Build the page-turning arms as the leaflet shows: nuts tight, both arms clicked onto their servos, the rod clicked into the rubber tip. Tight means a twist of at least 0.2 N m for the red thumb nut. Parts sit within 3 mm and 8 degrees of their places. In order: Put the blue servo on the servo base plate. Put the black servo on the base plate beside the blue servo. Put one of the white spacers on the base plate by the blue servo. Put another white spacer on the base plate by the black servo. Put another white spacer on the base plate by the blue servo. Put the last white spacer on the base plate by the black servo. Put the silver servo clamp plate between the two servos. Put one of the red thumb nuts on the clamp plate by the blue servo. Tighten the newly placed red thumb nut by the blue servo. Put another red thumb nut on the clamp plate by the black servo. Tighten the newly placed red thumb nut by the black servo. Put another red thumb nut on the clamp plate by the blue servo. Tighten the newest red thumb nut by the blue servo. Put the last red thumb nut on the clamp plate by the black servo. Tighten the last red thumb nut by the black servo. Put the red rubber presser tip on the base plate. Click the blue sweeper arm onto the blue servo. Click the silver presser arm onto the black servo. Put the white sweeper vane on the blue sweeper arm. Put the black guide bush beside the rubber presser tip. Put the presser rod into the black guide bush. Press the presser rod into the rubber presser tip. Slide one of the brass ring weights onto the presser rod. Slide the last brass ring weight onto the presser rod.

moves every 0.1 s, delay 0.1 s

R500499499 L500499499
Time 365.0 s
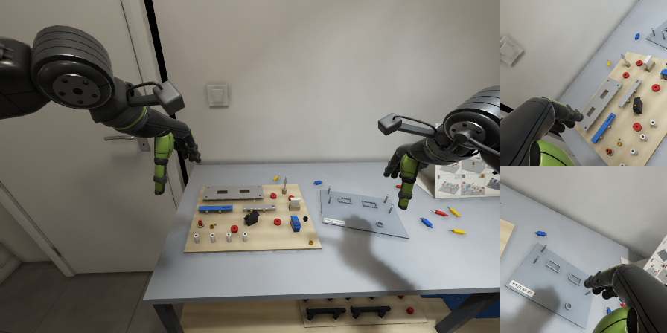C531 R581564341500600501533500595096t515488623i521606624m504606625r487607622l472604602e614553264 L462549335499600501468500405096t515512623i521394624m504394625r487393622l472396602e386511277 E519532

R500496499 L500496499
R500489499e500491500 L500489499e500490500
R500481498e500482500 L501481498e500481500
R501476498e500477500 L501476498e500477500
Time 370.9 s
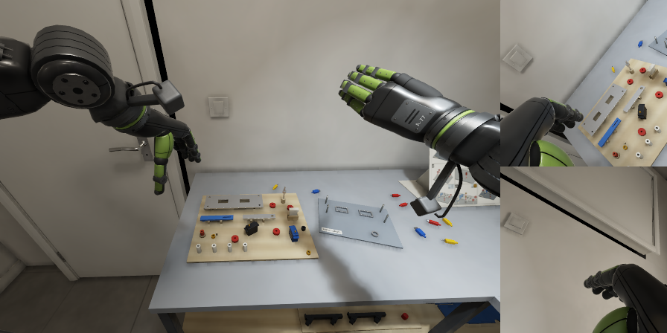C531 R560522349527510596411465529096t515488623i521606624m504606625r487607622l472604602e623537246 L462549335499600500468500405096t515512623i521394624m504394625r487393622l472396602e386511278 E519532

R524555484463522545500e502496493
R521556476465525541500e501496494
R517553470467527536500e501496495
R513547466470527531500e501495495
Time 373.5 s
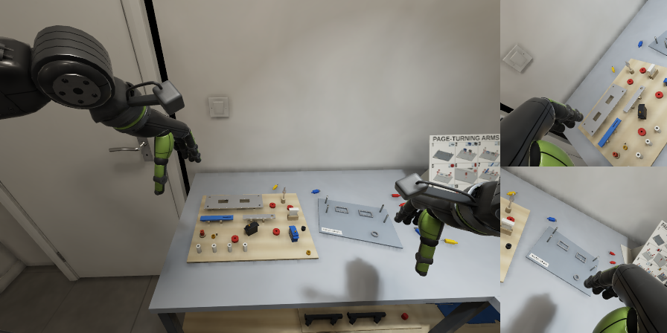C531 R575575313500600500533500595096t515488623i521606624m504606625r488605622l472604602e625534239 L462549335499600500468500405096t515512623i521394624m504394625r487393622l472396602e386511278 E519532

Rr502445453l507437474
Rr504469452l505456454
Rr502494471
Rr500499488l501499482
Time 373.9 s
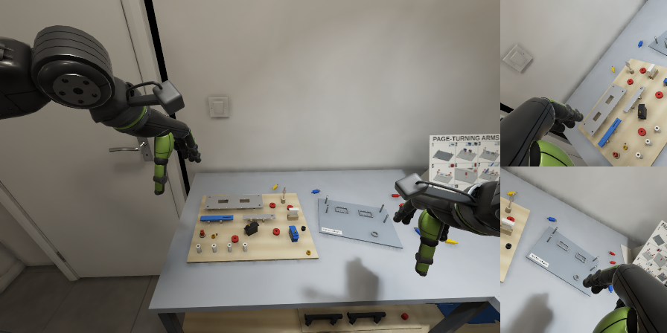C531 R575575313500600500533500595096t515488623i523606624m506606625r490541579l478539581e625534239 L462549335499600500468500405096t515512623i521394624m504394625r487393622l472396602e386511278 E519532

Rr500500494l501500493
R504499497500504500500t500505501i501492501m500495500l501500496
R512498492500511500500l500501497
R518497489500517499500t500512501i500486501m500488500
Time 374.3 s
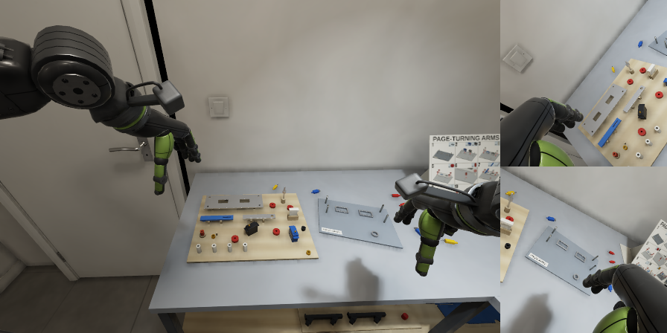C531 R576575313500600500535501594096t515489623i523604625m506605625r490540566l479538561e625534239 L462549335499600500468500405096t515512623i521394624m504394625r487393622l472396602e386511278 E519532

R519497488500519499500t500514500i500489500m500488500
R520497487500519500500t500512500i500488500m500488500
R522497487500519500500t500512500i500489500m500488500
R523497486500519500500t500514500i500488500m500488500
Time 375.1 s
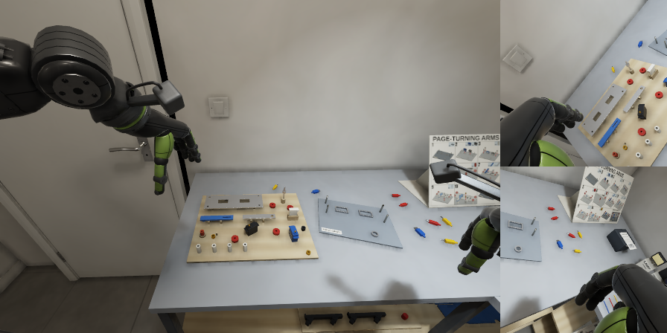C531 R594573302500600500579500561041t515519624i524574626m506577625r490540566l479539560e627533232 L462549335499600500468500405096t515512623i521394624m504394625r487393622l472396602e386511278 E519532

R519497489500519500500t500502500i500499500m500497500e501499496
R516498490500515499500t500505499i500496499m500496499l500500499e500497496
R508498494500507499500t500502500i500499500m501499500l501500500e499497498
R502499498
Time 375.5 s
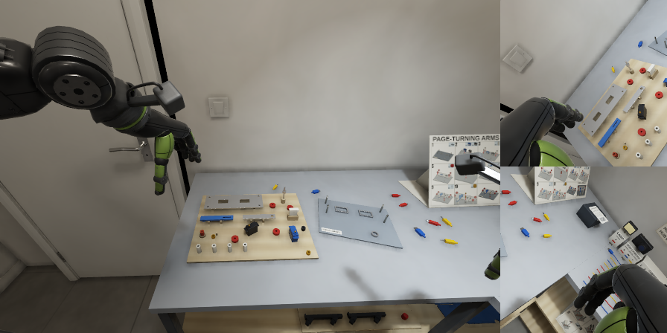C531 R602572298500600501593500538032t515523624i524570625m506571625r490540566l478539560e627533230 L462550335499600501468500405096t515512623i521394624m504394625r487393622l472396602e386511278 E519532

hold
R499499500500500500500t500499500i500501500
B500501502
B502504511
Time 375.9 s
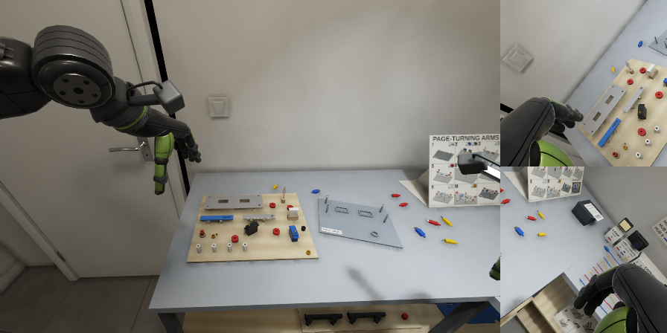C531 R603572298500600500593500536031t515524624i524570625m507571625r490540566l479539560e627532230 L462549335499600501468500405096t515512623i521394624m504394625r487393622l472396602e386511278 E519532

B504509524
B506513537
B508518548
B510522557
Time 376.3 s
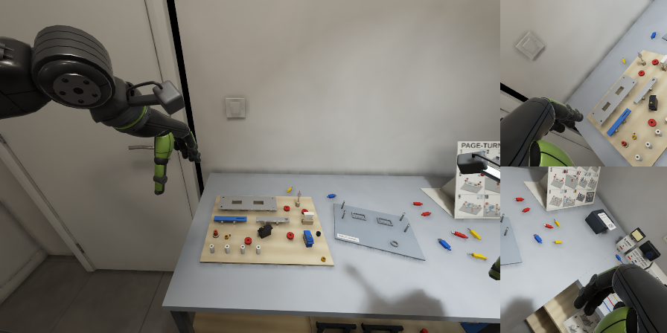C531 R602572298500600501593500536032t515523624i524570625m507571625r490540566l479539560e626532230 L462549335499600501468500405096t515512623i521394624m504394625r487393622l472396602e385511278 E519532

B511525565
B512526571
B512527574
B512528575
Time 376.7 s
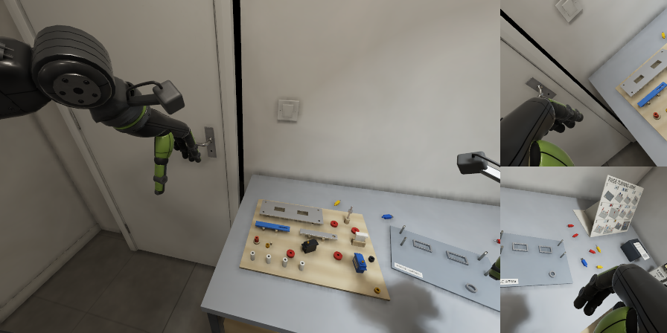C531 R602572298500600500593500536032t515523624i524570625m507571625r490540566l479539560e628532225 L462549335499600500468500405096t515512623i521394624m504394625r487393622l472396602e388511279 E519532

B511528574
B511526570
B510523563
B509520554
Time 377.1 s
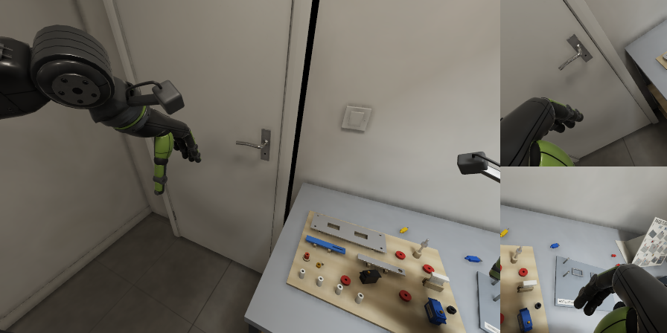C531 R603572297500600500593500536032t515523624i524570625m507571625r490540566l479539560e628532225 L462549335500600500468500405096t515512623i521394624m504394625r487393622l472396602e388511279 E519532

B507517544
B506512533
B504507520
B501503508
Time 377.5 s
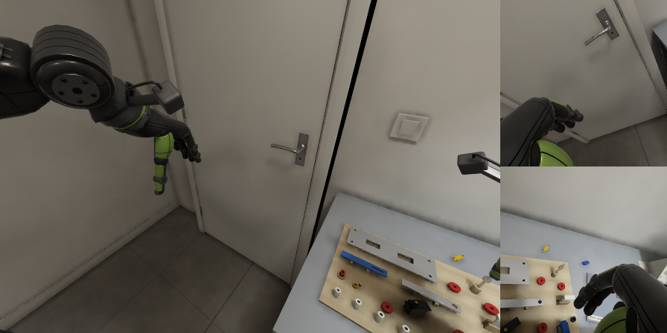C531 R603572297500600500593500536032t515523624i524570625m507571625r490540566l479539560e628532228 L462549335500600500468500405096t515512623i521394624m504394625r487393622l472396602e387511278 E519532

hold
hold
hold
hold
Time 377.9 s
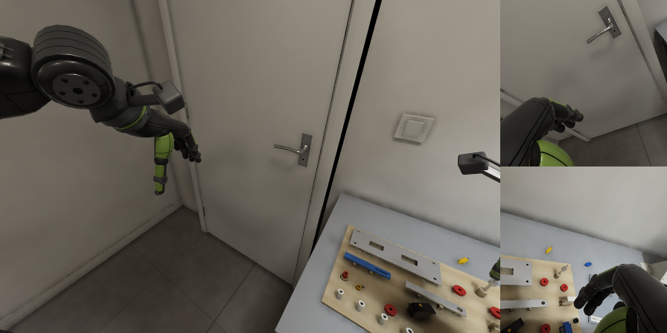C531 R602572298500600500593500536032t515523624i524570625m507571625r490540566l479539560e627532230 L462549335499600501467500405096t515512623i521394624m504394625r487393622l472396602e386511278 E519532

hold
hold
hold
hold
E490503
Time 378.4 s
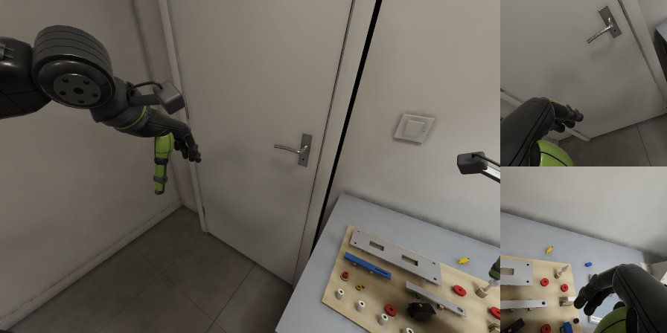C531 R602572298500600500593500536032t515523624i524570625m507571625r490540566l479539560e627532230 L462549335499600500468500405096t515512623i521394624m504394625r487393622l472396602e386511278 E519532

E465511
E432522
E402532
E384538
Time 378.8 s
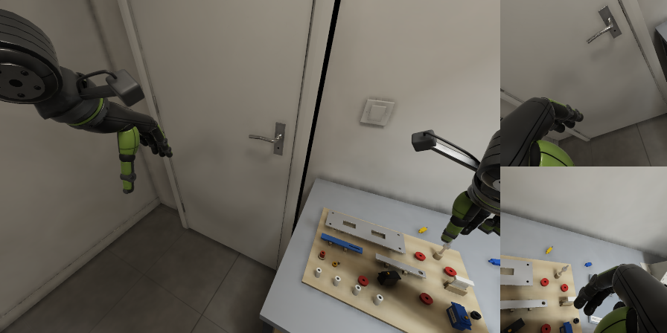C536 R583570321500600500582500557032t515523624i524570625m507571625r490540566l479539560e623531261 L438548324499600500491500400096t515512623i521394624m504394625r487393622l472396602e377509251 E506537

E383538
E401532
E433521
hold
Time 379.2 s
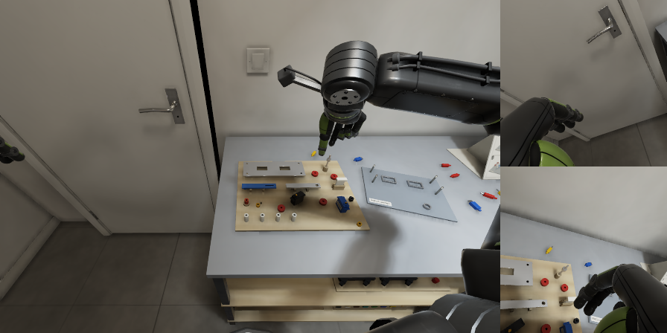C543 R538568350500600500552500586032t515523624i524570625m507571625r490540566l479539560e599528311 L405545294499600500532500405096t515512623i521394624m504394625r487393622l472396602e379507202 E482544

hold
hold
hold
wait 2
R506510515500508500500
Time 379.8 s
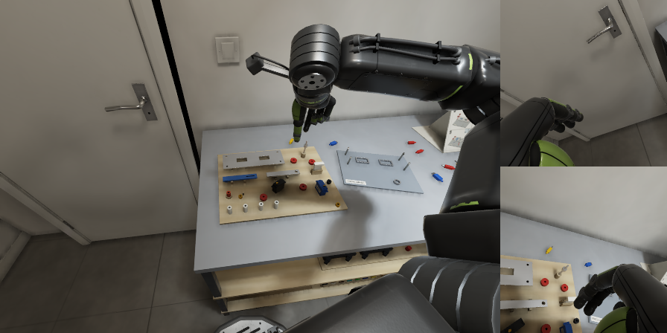C545 R529567353500600500545500589032t515523624i524570625m507571625r490540566l479539560e592528319 L400545286499600500539500408096t515512623i521394624m504394625r487393622l472396602e382506193 E477546

R512521531500515500500
R516527534500518500500
R518528529500519500500
R522530522500518500500
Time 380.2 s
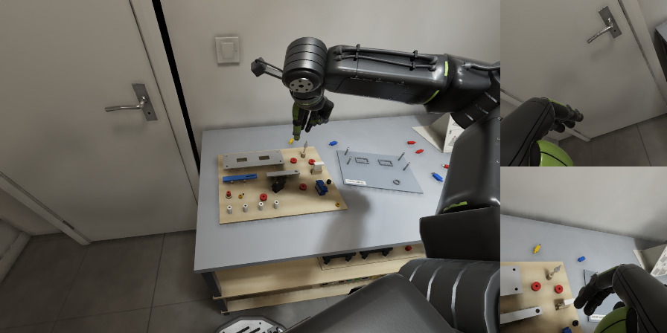C545 R534576365500600500563501577032t515523624i524570625m507571625r490540566l479539560e590532322 L400545286499600500540500408096t515512623i521394624m504394625r487393622l472396602e382506193 E477546

R526533515501518500500
R529535508501519499500e507512498
R530535501501518499500e507511497
R530532493501518500500
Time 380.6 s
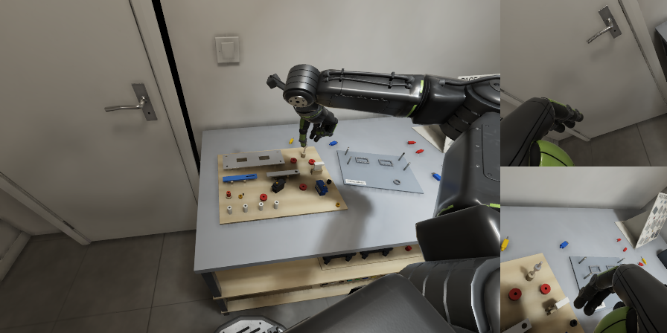C545 R543589371500600500580500560032t515523624i524570625m507571625r490540566l479539560e591537322 L400545286499600500540500408096t515512623i521394624m504394625r487393622l472396602e382506193 E477546

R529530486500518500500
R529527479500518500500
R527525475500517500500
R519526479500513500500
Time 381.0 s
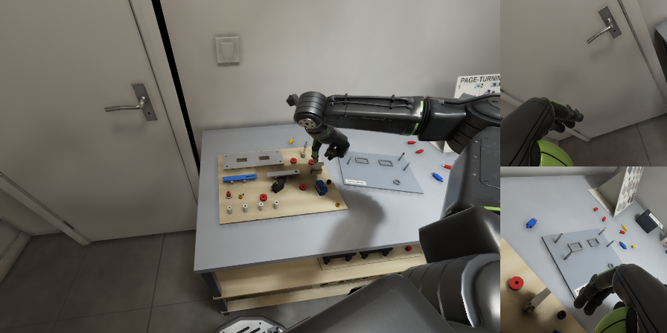C545 R556603366500600500593500536032t515523624i524570625m507571625r490540566l479539560e597542319 L400545286499600500540500408096t515512623i521394624m504394625r487393622l472396602e382506193 E477546

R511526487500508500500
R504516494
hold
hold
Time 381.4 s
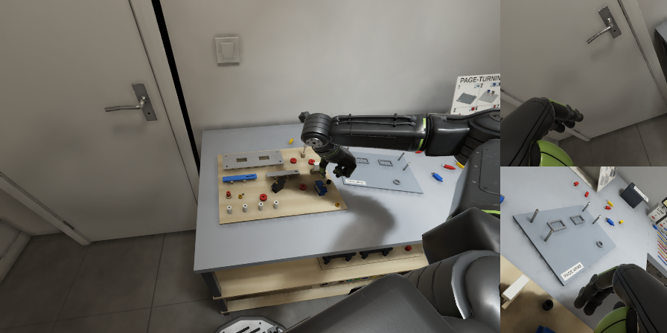C545 R562614360500600500597500523032t515523624i524570625m507571625r490540566l479539560e600546317 L400545286499600500540500408096t515512623i521394624m504394625r487393622l472396602e381506193 E477546

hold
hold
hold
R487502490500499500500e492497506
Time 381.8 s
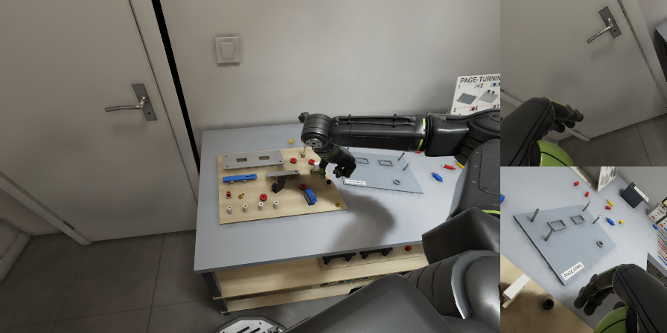C545 R562614360500600500597500523032t515523624i524570625m507571625r490540566l479539560e600546317 L400545286499600500540500408096t515512623i521394624m504394625r487393622l472396602e382506193 E477546

R474506481500498500500
R467511477500497500500
R468514477499497500500
R480509485
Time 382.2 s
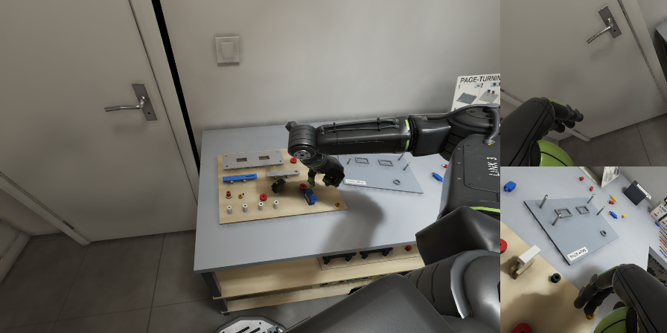C545 R549618352500600500596500527032t515523624i524570625m507571625r490540566l479539560e592547323 L400545286499600500540500408096t515512623i521394624m504394625r487393622l472396602e382506193 E477546

hold
R501500499500500501500
hold
R501501499
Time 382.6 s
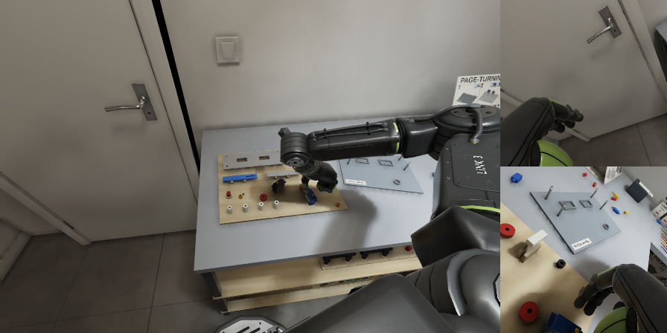C545 R548619350500600500596500527032t515523624i524570625m507571625r490540566l479539560e591548323 L400545286499600500540500408096t515512623i521394624m504394625r487393622l472396602e382506193 E477546

R500509499
R500517499501500501500
R501518500
R501515500
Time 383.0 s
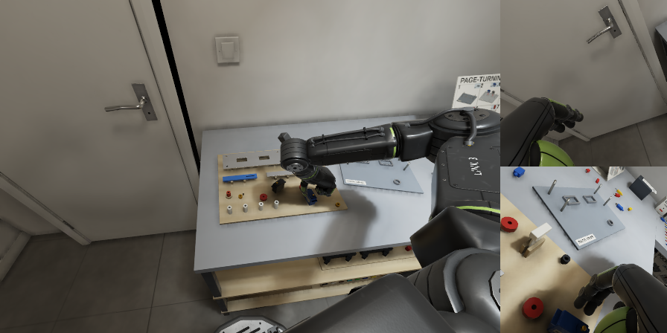C545 R548624350499600500596501527032t515523624i524570625m507571625r490540566l479539560e591549324 L400545286499600500540500408096t515512623i521394624m504394625r487393622l472396602e382506193 E477546

R500508499
hold
hold
Rt500505500i500495500m500495500
hold
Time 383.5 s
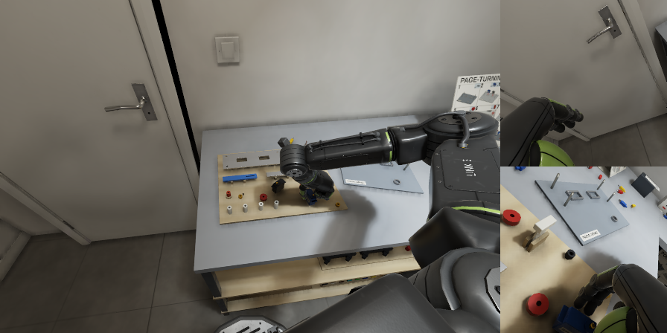C545 R548628350499600501596501527032t515523624i524570625m507571625r490540566l479539560e590551324 L400545286499600500540500408096t515512623i521394624m504394625r487393622l472396602e382506193 E477546

Ri500495500m500495500
Rt500504500i500495500m500495500
Rt500504500i500495500m500495500
Ri500494500m500495500
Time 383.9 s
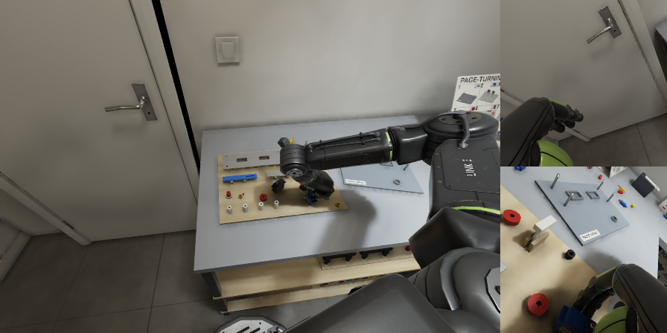C545 R548628350499600501596501527021t515528624i524564626m507565625r490540566l479539560e590551324 L400545286499600500540500408096t515512623i521394624m504394625r487393622l472396602e382506193 E477546

Rt500499500i500499500
Rt500504499i499498499m499498499
Rt501509497i499497498m499497498r500500498l500500498
Rt501513496i499495498m499496497r500500497l500500497
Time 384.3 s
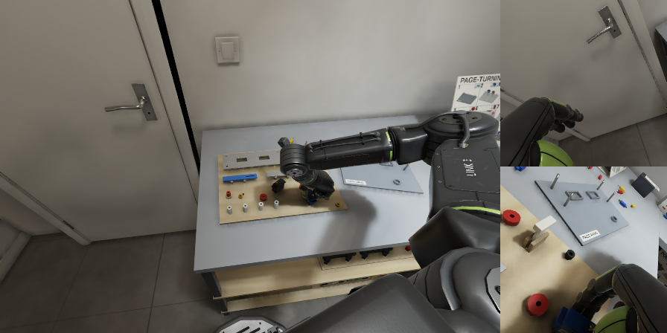C545 R548627350499600501596501527018t515528625i524562626m507561626r490540566l479539560e590551324 L400545286499600500540500408096t515512623i521394624m504394625r487393622l472396602e382506193 E477546

Rt501512497m500496498
Ri499494498m500495498r500500497l501500497
Rr500500497
Rl501501498
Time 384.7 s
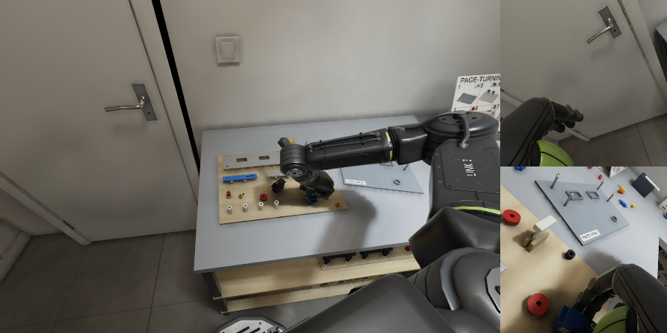C545 R548628350499600501596501527016t515531624i523562625m506562625r490540563l479539557e590551324 L400545286499600500540500408096t515512623i521394624m504394625r487393622l472396602e382506193 E477546

Rr500500497l500500498
hold
R501496499t500510497r500501497l500500498
R501493499
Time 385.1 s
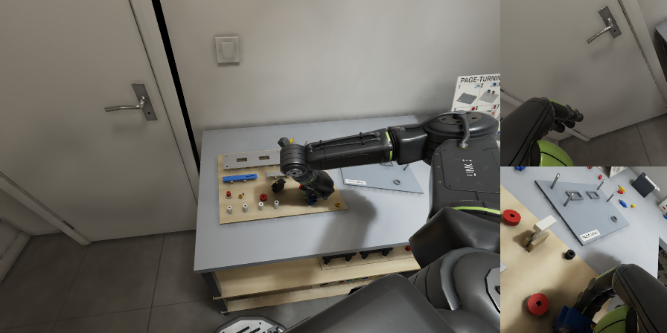C545 R548627350499600500596501527015t515531624i523561625m506562625r490540559l479539554e590551324 L400545286499600500540500408096t515512623i521394624m504394625r487393622l472396602e382506193 E477546

R500486500
R500480500i500495499r500501499l500501499e503489499
R501476500
R502476500
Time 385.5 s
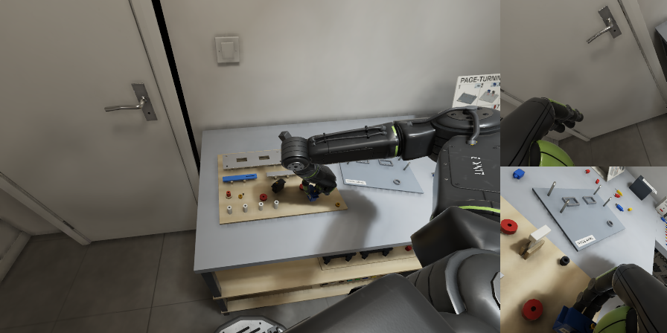C545 R548621351499600501596501527016t515531624i524561625m506562625r490541557l479540552e591549323 L400545286499600500540500408096t515512623i521394624m504394625r487393622l472396602e382506193 E477546

R506479503r499501499l500501499
R511482506500499500500
R516487511501492499500
R521491514502486499500
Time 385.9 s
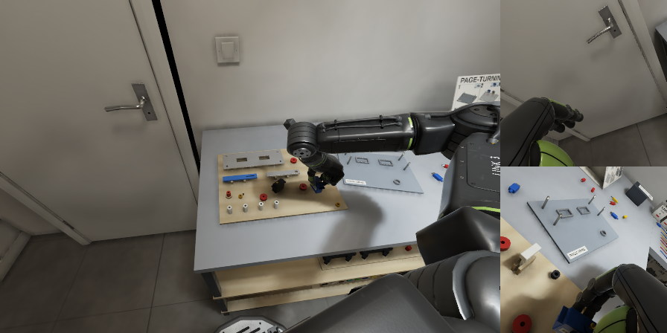C545 R551612353499600501596501529016t515531624i524561625m506562625r490542556l478542551e595545321 L400544286499600500540500408096t515512623i521394624m504394625r487393622l472396602e382506193 E477546

R526495517502483499500
R530498519502481498500
R533499522502481498500
R536499524502481499500
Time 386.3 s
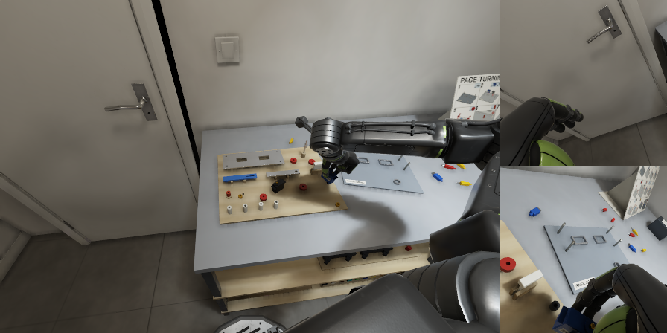C545 R563611361500600503585498553015t515531624i524561625m506562625r490542556l478542551e605546312 L400544286499600500539500408096t515512623i521394624m504394625r487393622l472396602e382506193 E477546

R540499527502481500500
R543499529503481500500
R544499530503481499500
R543499530503481499500
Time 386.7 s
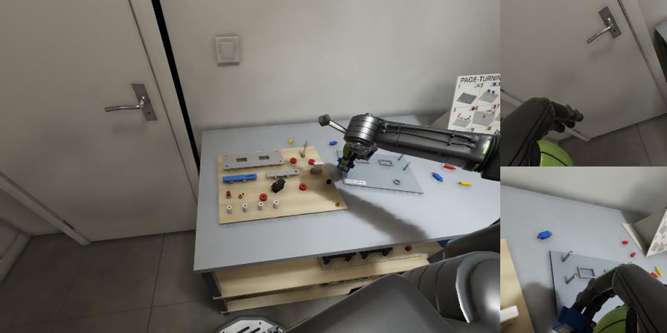C545 R580611374500600505566496575015t515531624i524561625m506562625r490542556l478542551e614548299 L400544286499600500539500408096t515512623i521394624m504394625r487393622l472396602e381506193 E477546

R541499528503481499500
R538499526503481500500
R534499524503481500500
R532500522503481500500
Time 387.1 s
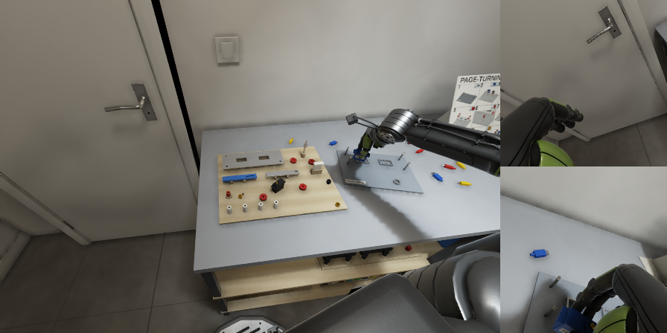C545 R598611386499600508542493591015t515531624i524561625m506562625r490542556l478542551e618549291 L400544286499600500540500408096t515512623i521394624m504394625r487393622l472396602e381506193 E477546

R532503522502481501500
R530507521502483501500
R520517515503490500500
R510525507
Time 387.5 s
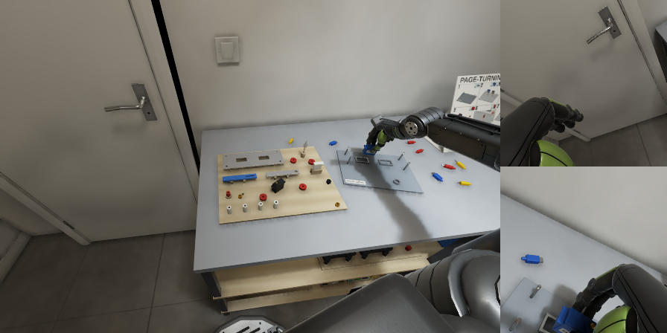C545 R612616396496599511516490598015t515531624i524561625m506562625r490542556l478542551e617549294 L400544286499600500540500408096t515512623i521394624m504394625r487393622l472396602e381506193 E477546

R502522502501499500500
R499513500t502510497i499494498r500501499
R499505500
hold
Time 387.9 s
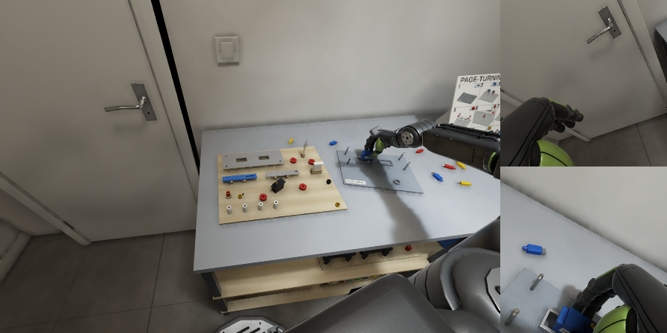C545 R612623396496599511515489598015t515531624i524561625m506562625r490543556l478542551e615550297 L400544286499600500539500408096t515512623i521394624m504394625r487393622l472396602e381506193 E477546

hold
hold
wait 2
R497498499
hold
